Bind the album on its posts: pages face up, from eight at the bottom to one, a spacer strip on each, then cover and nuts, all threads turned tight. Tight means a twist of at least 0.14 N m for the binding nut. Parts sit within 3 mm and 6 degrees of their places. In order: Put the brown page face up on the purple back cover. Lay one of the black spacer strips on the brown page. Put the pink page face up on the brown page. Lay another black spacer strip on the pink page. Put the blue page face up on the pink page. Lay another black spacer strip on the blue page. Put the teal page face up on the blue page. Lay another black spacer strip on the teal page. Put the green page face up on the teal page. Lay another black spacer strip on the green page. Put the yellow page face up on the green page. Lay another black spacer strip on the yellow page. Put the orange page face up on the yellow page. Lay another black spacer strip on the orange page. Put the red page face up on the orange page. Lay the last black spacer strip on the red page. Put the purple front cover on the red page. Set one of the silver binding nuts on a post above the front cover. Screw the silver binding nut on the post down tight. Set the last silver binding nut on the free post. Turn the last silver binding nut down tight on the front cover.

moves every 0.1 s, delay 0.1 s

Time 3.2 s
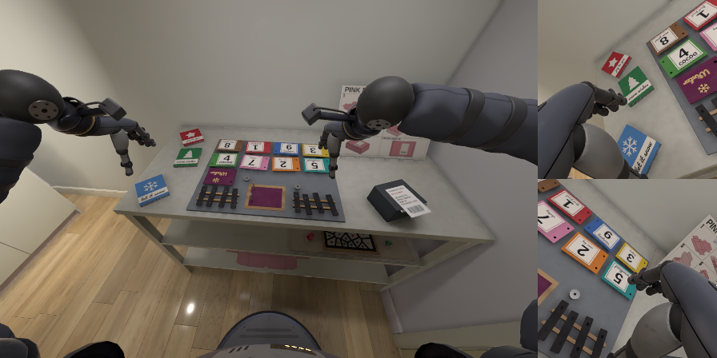C547 R542583342500600500500500600096t515488623i521606624m504606625r487607622l472604602e618541290 L416581343500600500500500400096t515512623i521394624m504394625r487393622l472396602e373577267 E500547

hold
R500497500 L500497500
R500491500e500491500 L500491500e500491500
R500482500e500482500 L500483500e500482500
R500476499e500477500 L500476499e500478501
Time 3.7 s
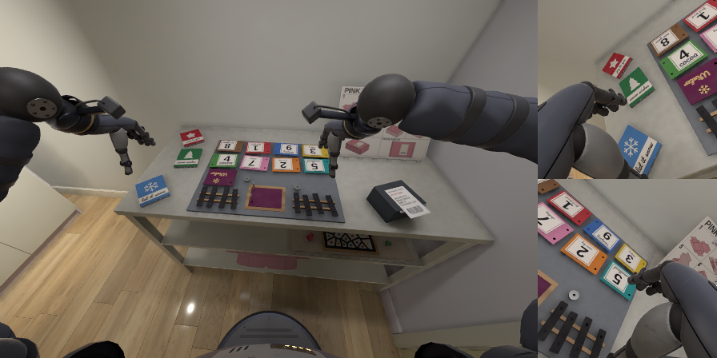C547 R542582342500600500500500600096t515488623i521606624m504606625r487607622l472604602e618541289 L416580343500600500500500400096t515512623i521394624m504394625r487393622l472396602e373578267 E500547

R500474499e500478500 L500474499e501478503
R500477500e500479500 L500477500e501479502
R500480501e500480500 L500480500e500479500
R500482500e500481500 L500481500e500481499
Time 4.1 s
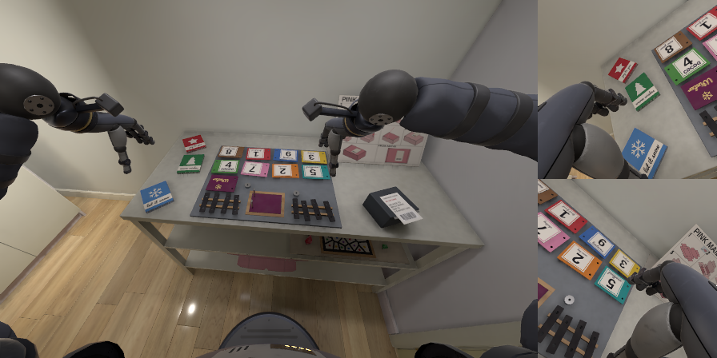C547 R542581342500600500500500600096t515488623i521606624m504606625r487607622l472604602e618541290 L416579343500600500500500400096t515512623i521394624m504394625r487393622l472396602e373577268 E500547

R500484500e501481500 L500484500e499481498
R500491500e501487500 L500491500e499486496
hold
hold
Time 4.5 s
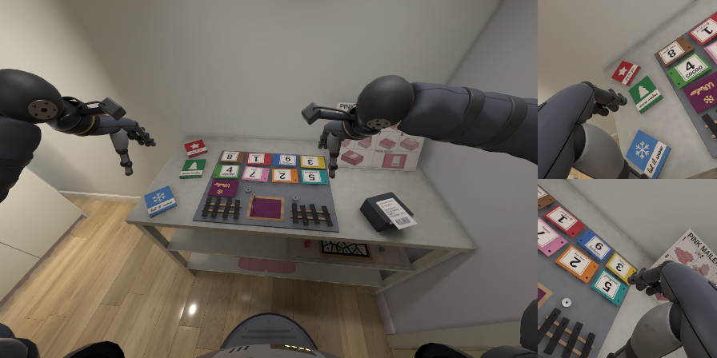C547 R542583342500600500500500600096t515488623i521606624m504606625r487607622l472604602e618541290 L416581343500600500500500400096t515512623i521394624m504394625r487393622l472396602e373577267 E500547

R500500500
hold
hold
B500500506
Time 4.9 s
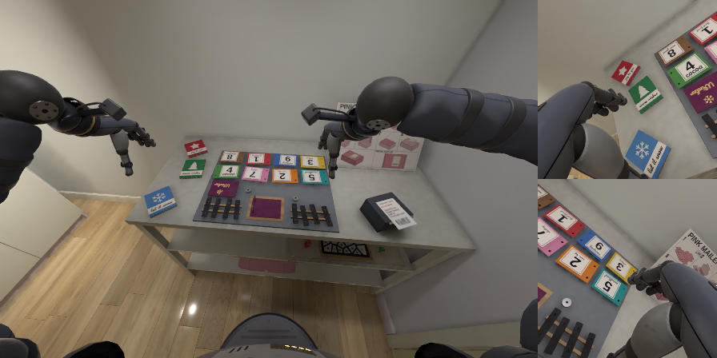C547 R542583342500600500500500600096t515488623i521606624m504606625r487607622l472604602e618541290 L416581343500600500500500400096t515512623i521394624m504394625r487393622l472396602e373577267 E500547

B500500521
B500500539
L497500499 B500500554
R497499500 B500500562
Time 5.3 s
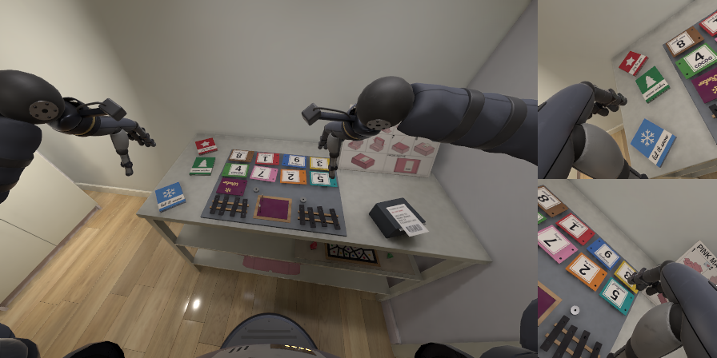C547 R541583342500600500500500600096t515488623i521606624m504606625r487607622l472604602e619541287 L416581343500600500500500400096t515512623i521394624m504394625r487393622l472396602e373577269 E500547

B500500564
B500500558
B500500546
B500500529
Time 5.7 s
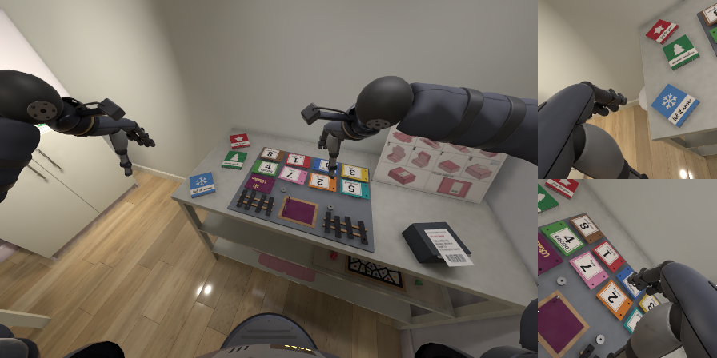C547 R542583342501600500500500600096t515488623i521606624m504606625r487607622l472604602e619541288 L416581343500600500500500400096t515512623i521394624m504394625r487393622l472396602e374577269 E500547

B502500511
R502500499 L503500501 B511500501
B526500498
L501501504 B540500499
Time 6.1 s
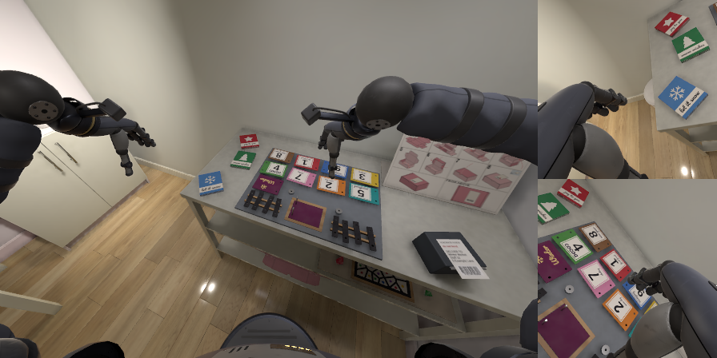C546 R542582342501600501500499600096t515488623i521606624m504606625r487607622l472604602e618541290 L416580343500600501500501400096t515512623i521394624m504394625r487393622l472396602e373577267 E500547

B549500500
B549500500
B541500500
B527500500
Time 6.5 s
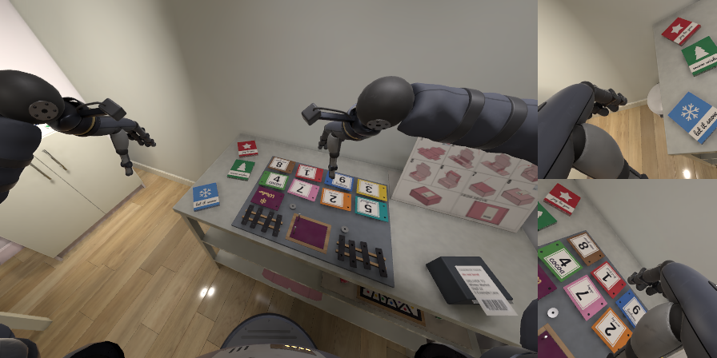C547 R542583342500600500500500600096t515488623i521606624m504606625r487607622l472604602e618540286 L416581342500600500500500400096t515512623i521394624m504394625r487393622l472396602e373577263 E500547

R501497494 B511500498
B501500489
B498500473
L502499499 B499500456
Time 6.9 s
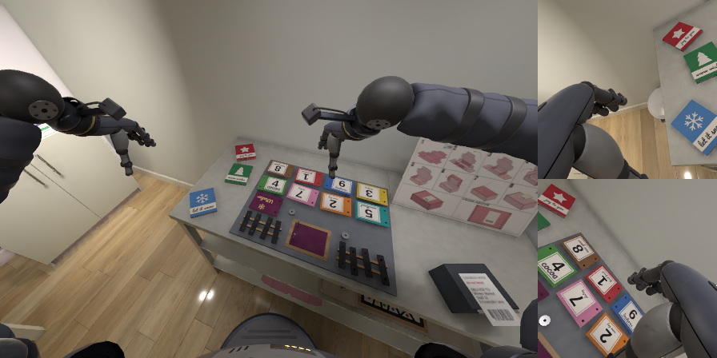C547 R542582342501600500500500600096t515488623i521606624m504606625r487607622l472604602e618541291 L416581343500600500500500400096t515512623i521394624m504394625r487393622l472396602e373577266 E500547

R503501502 B500500442
L503501504 B500500434
L502500501 B500500432
R501499497 B500500434
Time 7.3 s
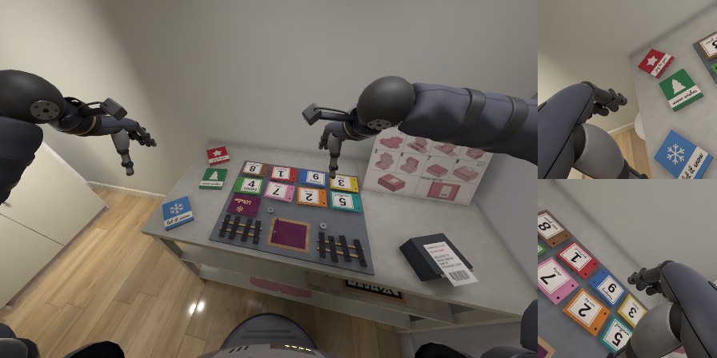C547 R542583342500600500500500600096t515488623i521606624m504606625r487607622l472604602e616541292 L417581343500600500500500400096t515512623i521394624m504394625r487393622l472396602e372577263 E500547

B500500441
R499500500 B500500451
B500500466
R498500501 L498500500 B500500483
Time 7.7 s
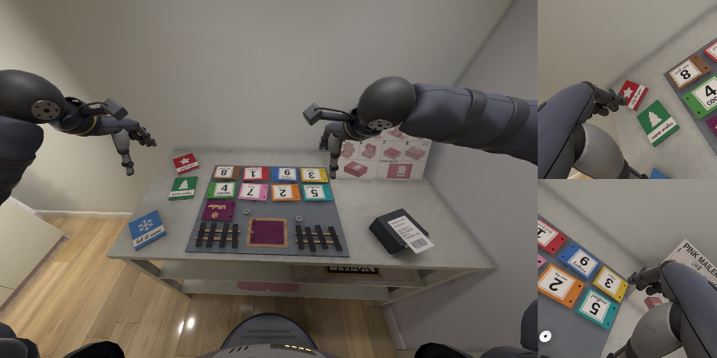C547 R542583342500600500500500600096t515488623i521606624m504606625r487607622l472604602e617541291 L417581343500600500500500400096t515512623i521394624m504394625r487393622l472396602e372577266 E500547

R497500500 L497500498
hold
hold
hold
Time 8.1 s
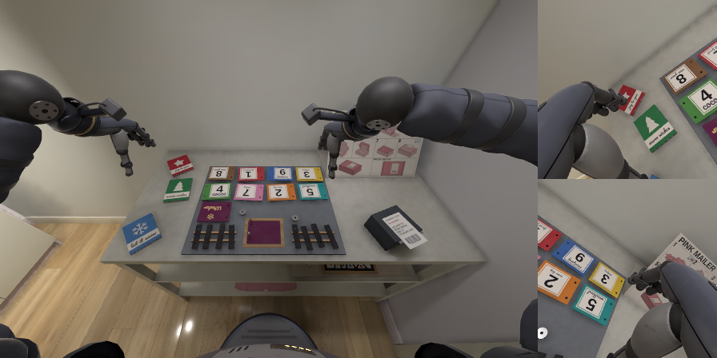C547 R542583342500600500500500600096t515488623i521606624m504606625r487607622l472604602e618541290 L416581343500600500500500400096t515512623i521394624m504394625r487393622l472396602e373577267 E500547

hold
hold
hold
hold
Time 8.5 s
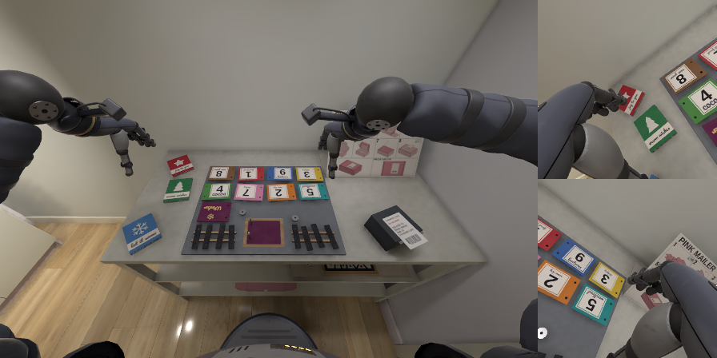C547 R542583342500600500500500600096t515488623i521606624m504606625r487607622l472604602e618541290 L416581343500600500500500400096t515512623i521394624m504394625r487393622l472396602e373577267 E500547

E500507
E499518
E499524
E499520
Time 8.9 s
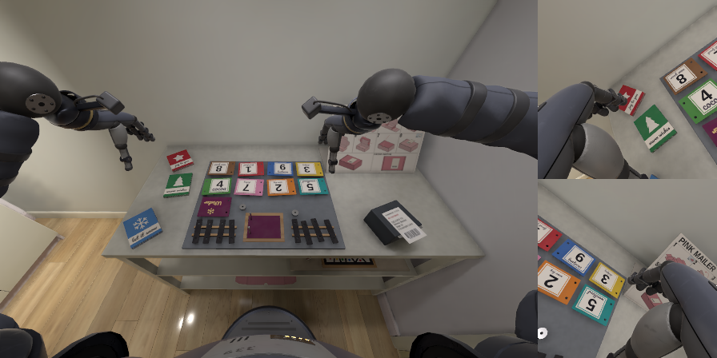C549 R541582342500600500500500600096t515488623i521606624m504606625r487607622l472604602e618540290 L416580343500600500500500400096t515512623i521394624m504394625r487393622l472396602e373576267 E500549

hold
hold
hold
hold
hold
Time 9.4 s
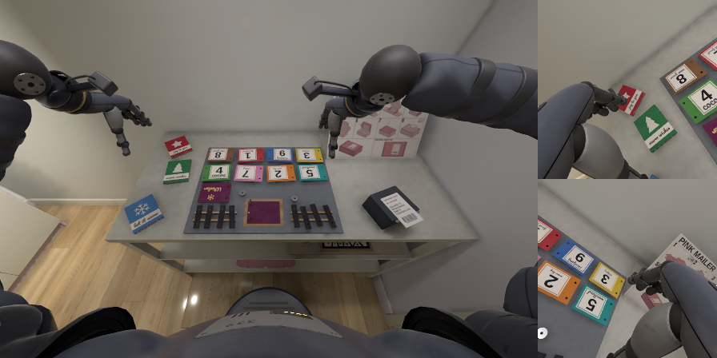C552 R541581343500600500500500600096t515488623i521606624m504606625r487607622l472604602e618539291 L416579343500600500500500400096t515512623i521394624m504394625r487393622l472396602e373575267 E500552

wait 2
Lr500503501
Li501500500m501500500r500525500l501510505
Li502500500m502500500r501555484l504540505
Li502500500r502559458l507562483
Lr502538446l506552457
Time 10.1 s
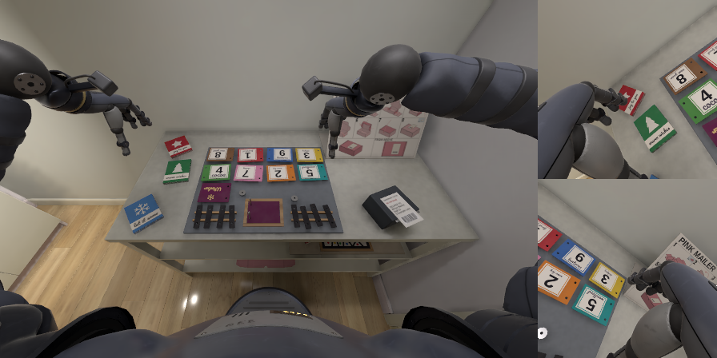C552 R541581343500600500500500600096t515488623i521606624m504606625r487607622l472604602e618539291 L416579343500600500500500400096t515512623i522395624m505394625r488422620l473410608e373575267 E500552

Lr502512462l503524456
Ll500502473
Ll500500493
Lr500500499l501500498
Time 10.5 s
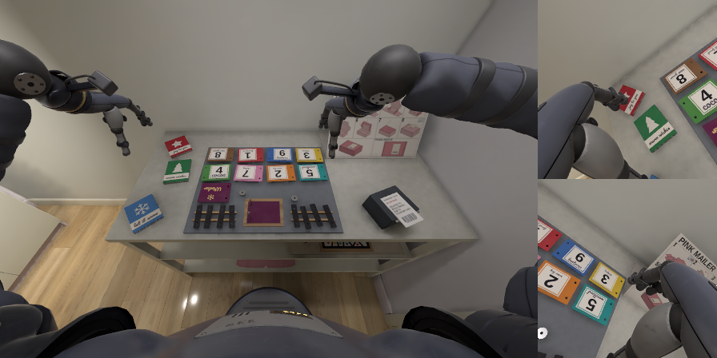C552 R541581343500600500500500600096t515488623i521606624m504606625r487607622l472604602e618539291 L416579343500600500500500400096t515512623i523394624m506394625r490460568l478462563e373575267 E500552

Rr500498500 Ll501500498
Ri501500500m501500500r500475500l501490505 Ll500500498
Ri502500500m502500500r501445484l504460505 Ll500500499
Ri502500500r502441459l507438483
Rr502462446l506448457
